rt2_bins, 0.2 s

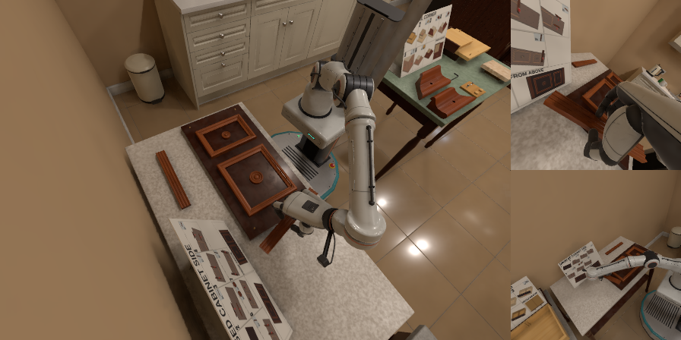R 611 353 93, 3 -10 -99, 12 -99 11, 18, tips 24 39 155, 25 92 156, 9 64 89, -15 61 79, -31 59 72. Base. Camera 907 449 873, -38 -35 -86, -76 64 7

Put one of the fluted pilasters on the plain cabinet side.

0 121 106 122 128 127 93 250 128 128 128 128 128 128 128 128 128 128 128 128 128 128 128 128 128 128
